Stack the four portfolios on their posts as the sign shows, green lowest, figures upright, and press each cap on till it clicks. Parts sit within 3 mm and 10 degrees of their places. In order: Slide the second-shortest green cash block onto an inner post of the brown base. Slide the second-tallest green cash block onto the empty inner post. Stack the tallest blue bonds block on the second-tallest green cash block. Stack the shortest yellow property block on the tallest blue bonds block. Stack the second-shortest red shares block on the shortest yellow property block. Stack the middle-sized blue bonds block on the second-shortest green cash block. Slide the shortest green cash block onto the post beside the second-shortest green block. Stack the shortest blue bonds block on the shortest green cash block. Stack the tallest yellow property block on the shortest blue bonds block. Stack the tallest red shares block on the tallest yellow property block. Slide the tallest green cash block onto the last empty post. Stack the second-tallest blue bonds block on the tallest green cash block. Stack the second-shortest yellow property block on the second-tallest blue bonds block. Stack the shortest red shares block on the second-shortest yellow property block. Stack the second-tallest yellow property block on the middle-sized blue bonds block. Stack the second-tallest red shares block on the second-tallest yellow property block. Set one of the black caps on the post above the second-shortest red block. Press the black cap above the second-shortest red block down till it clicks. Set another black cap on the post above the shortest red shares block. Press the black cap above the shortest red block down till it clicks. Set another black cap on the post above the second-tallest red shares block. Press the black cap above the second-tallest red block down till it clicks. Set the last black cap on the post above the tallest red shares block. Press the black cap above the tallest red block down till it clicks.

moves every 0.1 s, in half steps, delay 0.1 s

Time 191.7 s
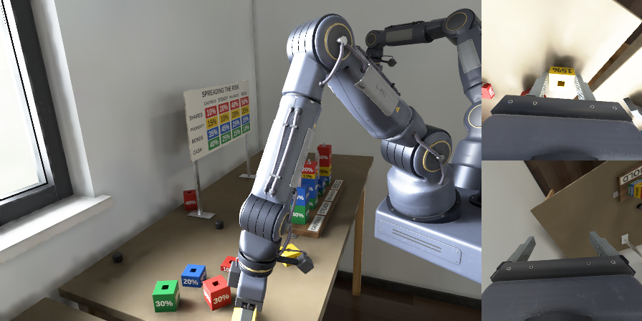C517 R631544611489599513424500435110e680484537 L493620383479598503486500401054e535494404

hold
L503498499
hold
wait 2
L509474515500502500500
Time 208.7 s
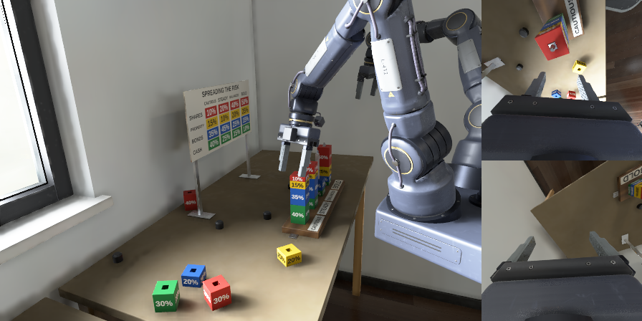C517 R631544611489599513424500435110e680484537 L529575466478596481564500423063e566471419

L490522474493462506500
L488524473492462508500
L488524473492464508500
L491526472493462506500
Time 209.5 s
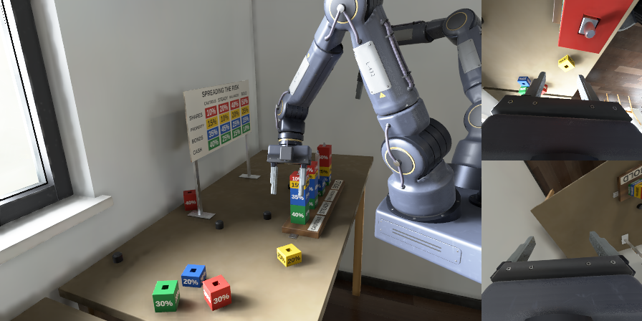C517 R631544611489599513424500435110e680483537 L524586455487591461595500469063e558473433

L492530473490464502500
L491530472490462502500
L492528474493462501500e467524529
L493528475491464500500e467526525
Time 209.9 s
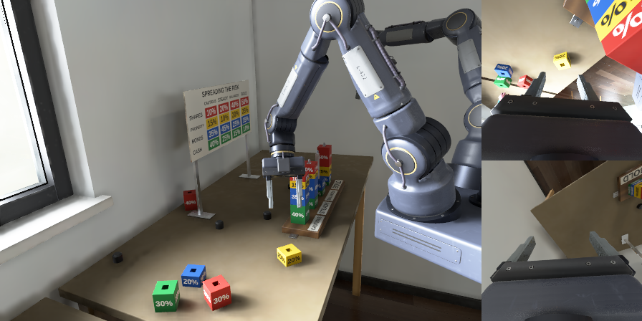C517 R631544611489599513424500435110e680483537 L522593450498588452600500496063e552477441

L492530474491464500500
L493530475492464499500
L493528475492464499500
L495526478492466499500
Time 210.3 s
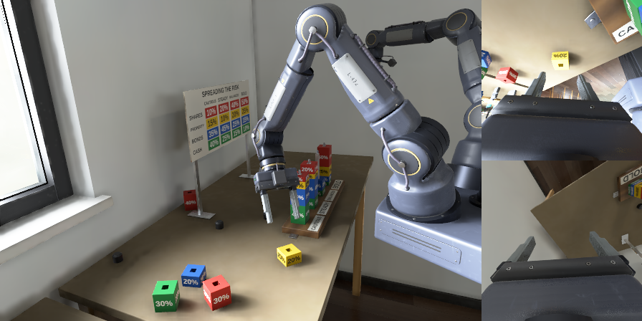C517 R631544611489599513424500435110e680484537 L521600445513584448597500524063e545483446

L495520482495472498500
L499512488496482498500
L501504494
L501500498
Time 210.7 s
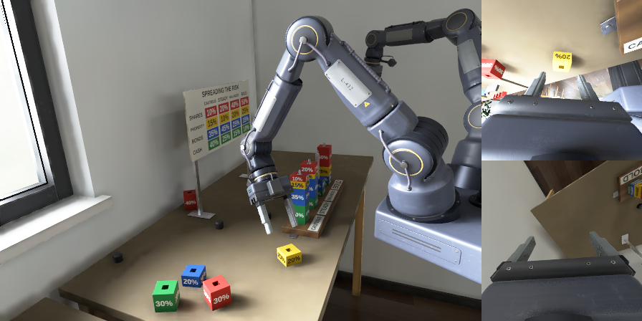C517 R631544611489599513424500435110e680484537 L520603442524582447591500541063e539488449

hold
hold
L504518491
L508540482
L511554476
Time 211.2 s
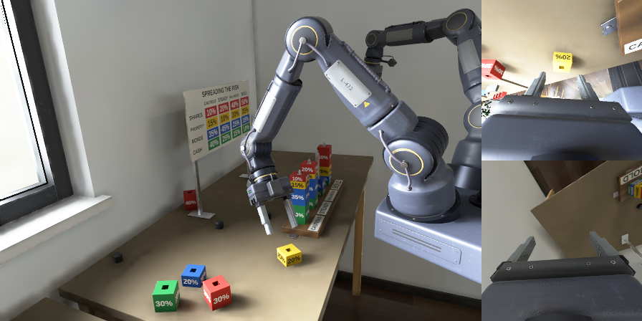C517 R631544611489599513424500435110e680484537 L520605441523582447592500540063e539489450

L510554478500500500491
L511548481e484530532
L509536484e493524536
L504518491e498512523
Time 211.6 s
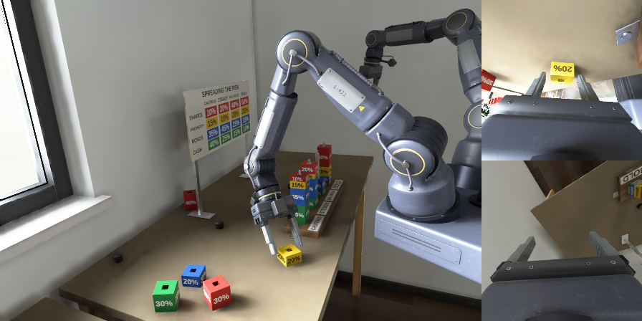C517 R631544611489599513424500435110e680484537 L522616436524581447591500541061e534496455

L502506496
hold
L500498500502500501479
hold
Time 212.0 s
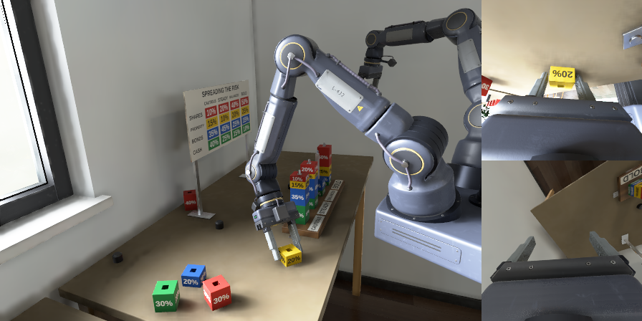C517 R631544611489599513424500435110e680483537 L522619436524582447591500540054e534497458

hold
L503500499
hold
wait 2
L493476510500510500500
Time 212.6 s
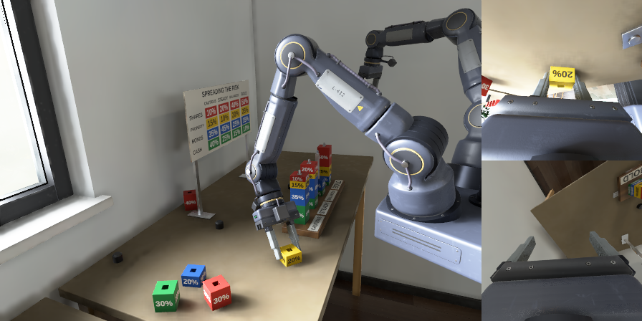C517 R631544611489599513424500435110e680483537 L523619436523582448591500540044e534497458

L487450525500522500500
L482428536500530500500
L478420540500534500500
L476416544500538500500
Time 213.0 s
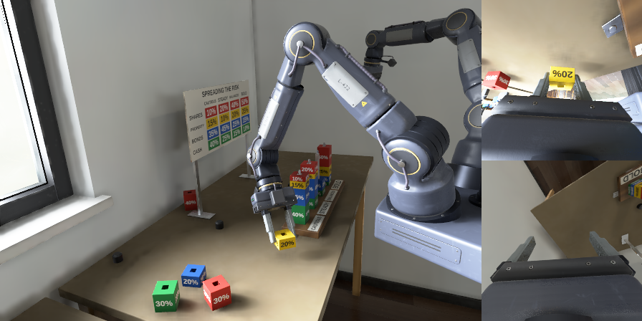C517 R631544611489599513424500435110e680483537 L519608441514582445597500525044e539491457

L480418546500538500500
L484424545497538501500
L490434546497536501500e531474479
L497440547500538500500
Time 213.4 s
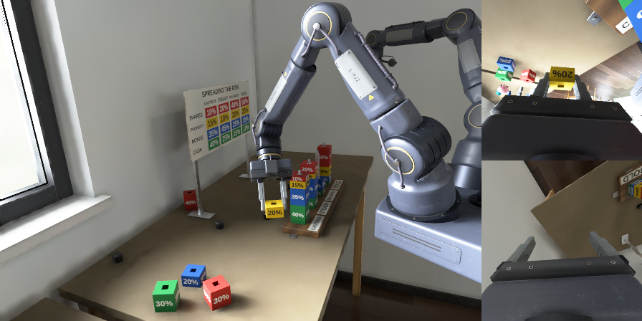C517 R631544611489599513424500435110e680483537 L515591451498582443600500496044e549482452

L501444547500538500500
L508450547500536500500
L511458549500536500500
L516462549500538500500
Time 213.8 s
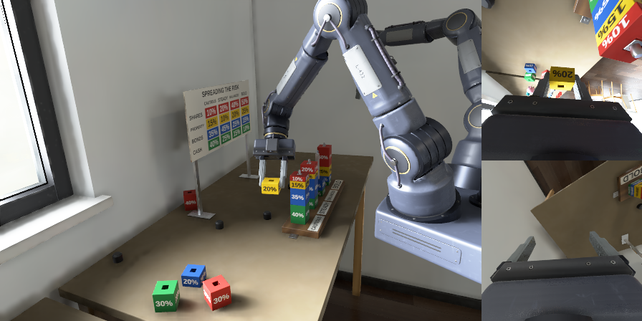C517 R631544611489599513424500435110e680484537 L515580462482582445595500469044e556477448

L520466548500538500500
L525472548500536500500
L528474550500536500500
L532478551500536500500
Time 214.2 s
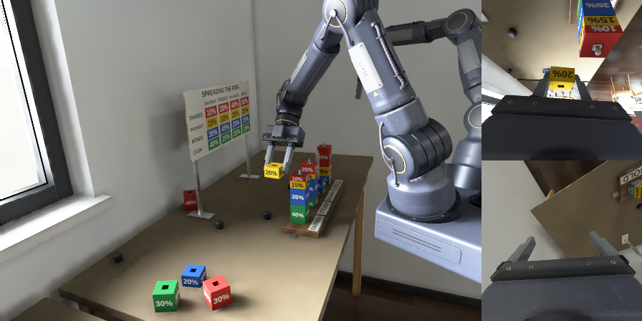C517 R631544611489599513424500435110e680484537 L520572475466582454581500441044e561474446

L535482550500536500500
L538486552500538500500
L541488551500538500500
L543490552500538500500
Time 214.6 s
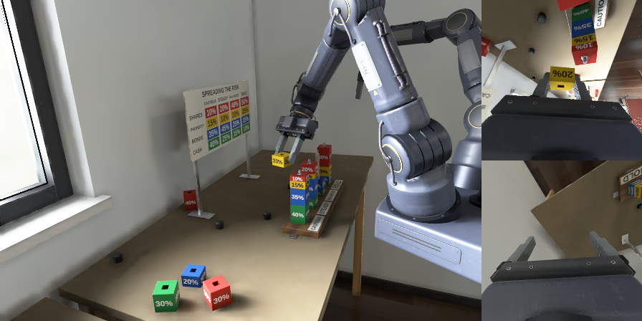C517 R631544611489599513424500435110e680484537 L527569485456582463564500423044e564473446

L544490553500536500500
L546492555501536498500
L544492553501536498500
L544492553500538500500
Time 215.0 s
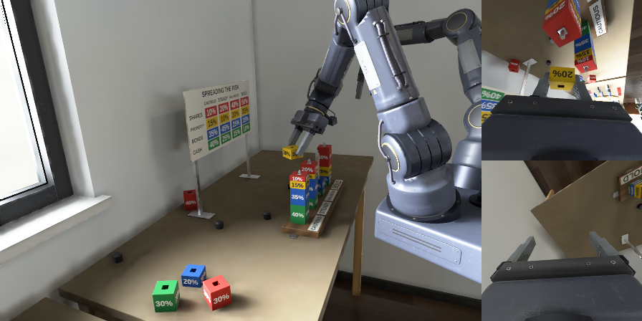C517 R631544611489599513424500435110e680484537 L537568498447582478538500408044e567472448

L546490553500538500500
L546492553500538500500
L543494552502538501500
L543496550502538501500
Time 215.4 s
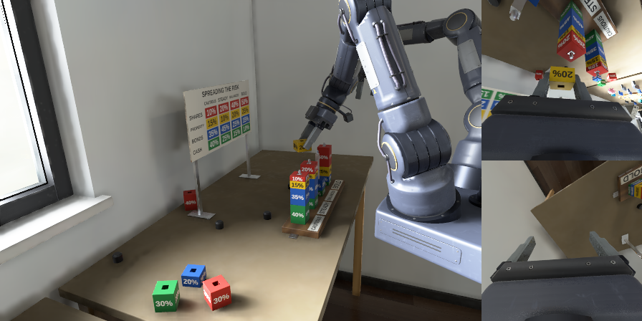C517 R631544611489599513424500435110e680484537 L546566509443582492514500401044e569472450

L542496547501536498500
L542498547501538498500
L542502547500538500500
L540506544500536500500
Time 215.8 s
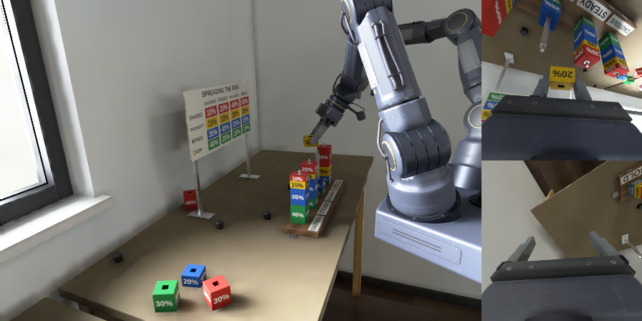C517 R631544611489599513424500435110e680484537 L554566520443582508486500401044e571472453

L535512540500536500500
L526522529502534501500
L518528519502530501500
L508520508501518498500
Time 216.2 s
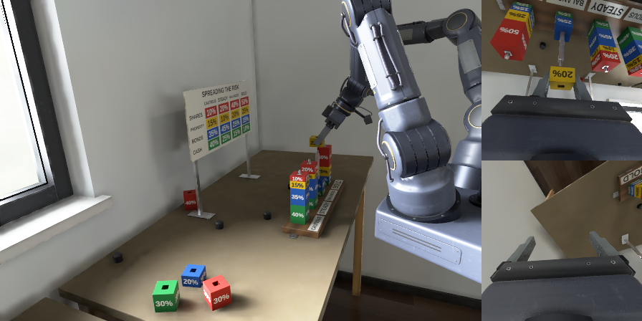C517 R631544611489599513424500435110e680484537 L561570528446581522462500408044e573473456

L502508501501508498500
hold
hold
hold
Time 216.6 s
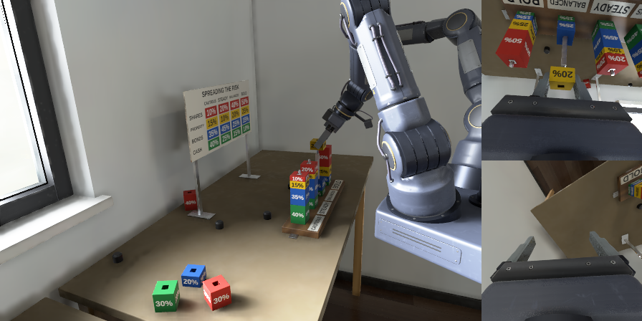C517 R631544611489599513424500435110e680484537 L562572528448582525456500410044e572473457

L499502497
L500506496
L500510496498500499500
L500510496
L499510497
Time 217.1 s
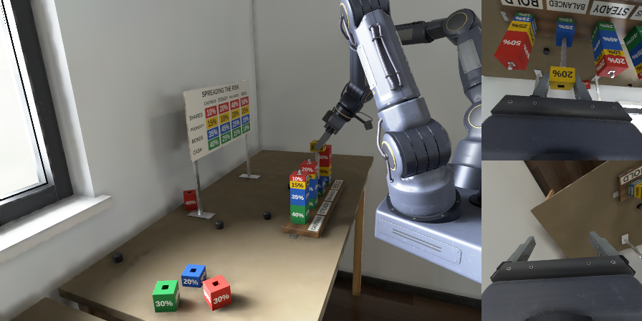C517 R631544611489599513424500435110e680484537 L562573528449582525456500410044e572473458

L499510497
L501510498e493506510
L501510498
L499510497
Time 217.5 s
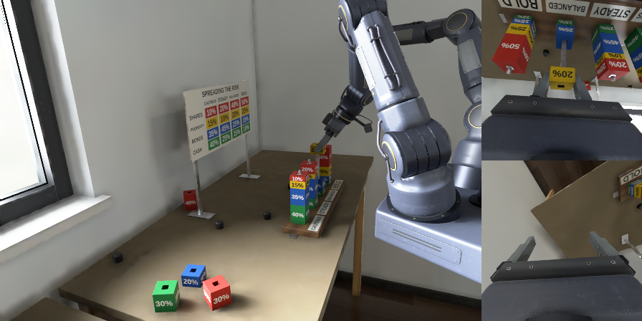C517 R631544611489599513424500435110e680484537 L562576528449582525456500410044e571475460

L501508498
L502508496
hold
hold
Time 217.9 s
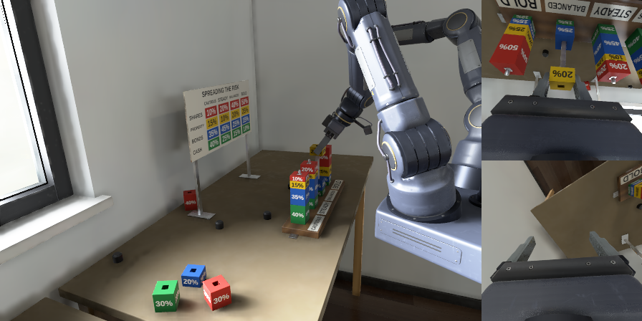C517 R631544611489599513424500435110e680484537 L561578528448582525456500410044e572475461

hold
hold
L503524497
L503550497
L503570497
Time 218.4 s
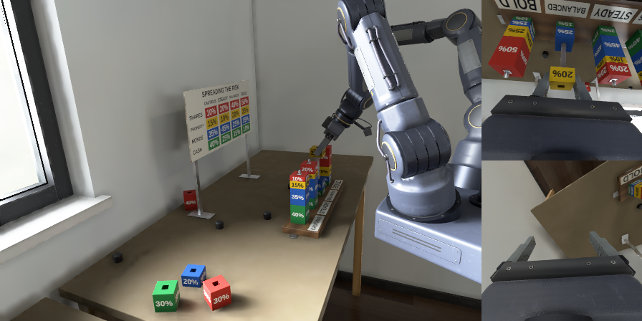C517 R631544611489599513424500435110e680484537 L561580528448582525456500410044e572476462

L503578497
L503570497
L503556497500500500519
L503530497
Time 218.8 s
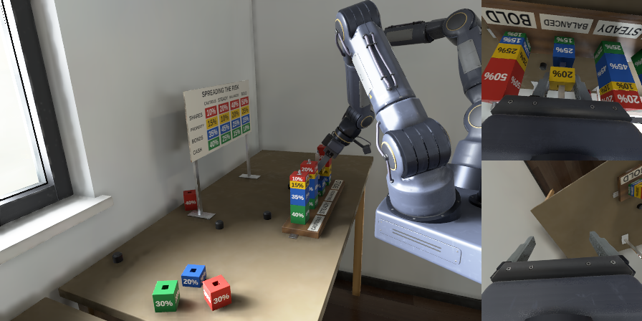C517 R631544611489599513424500435110e680484537 L561595528448582525456499410044e574481474

L503510497501500498500
hold
hold
hold
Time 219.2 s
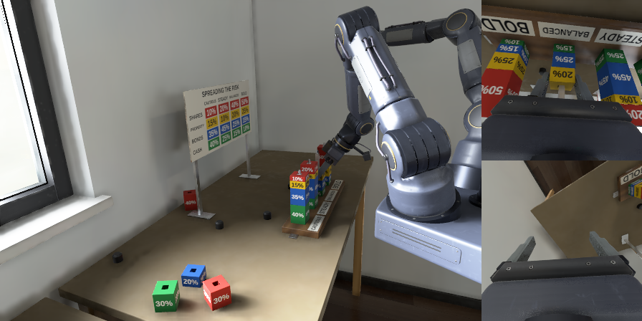C517 R631544611489599513424500435110e680484537 L562599528449582525456500410057e575483477

hold
hold
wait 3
L496498498
hold
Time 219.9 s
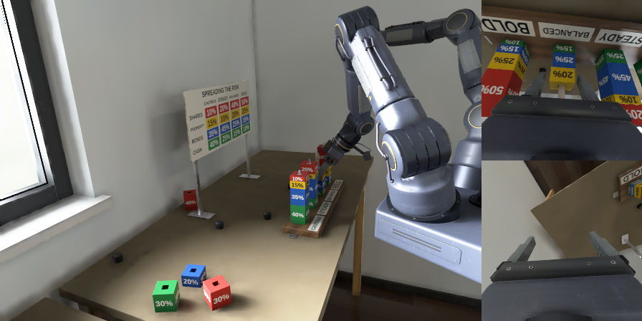C517 R631544611489599513424500435110e680484537 L562599528449582525456500410063e575483477

hold
hold
L500466496501496503500
L499432493502492505500
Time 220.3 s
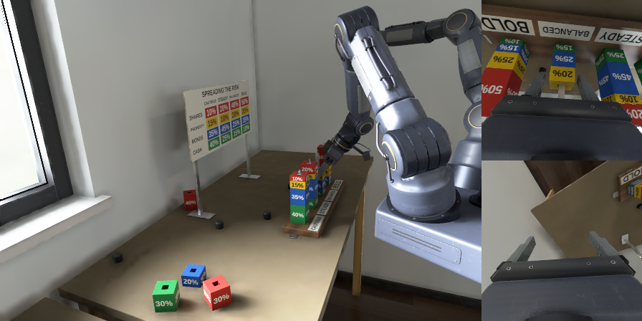C517 R631544611489599513424500435110e680484537 L561598528448582524457500410063e574483477

L500404491504490506500
L496392489503490508500
L493384490503488508500
L484388491504486511500
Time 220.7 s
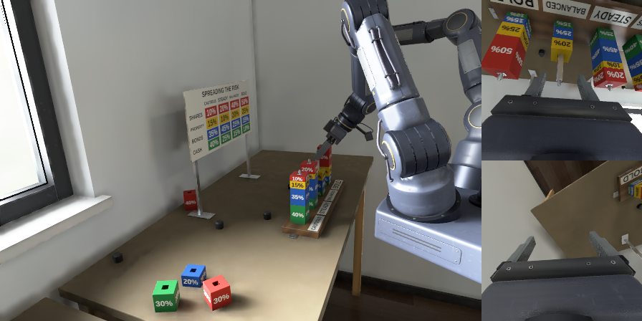C517 R631544611489599513424500435110e680484537 L561577527443579523463500407063e575476465

L462398492503482512500
L436414491505478513500
L410454495504478515500
L395496499502482514500
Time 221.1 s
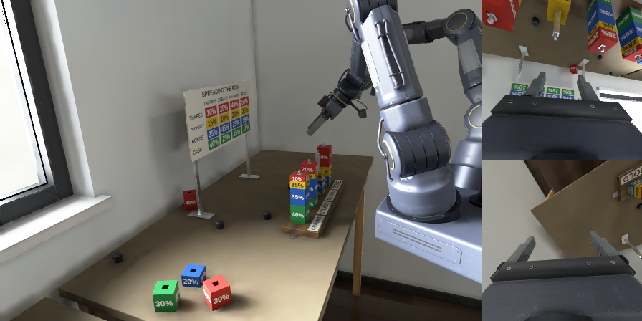C517 R631544611489599513424500435110e680484537 L548557525432572515478500402063e573472453

L390528501503484512500
L394544501501486512500
L401550502502488510500e472528549
L401554502502488510500
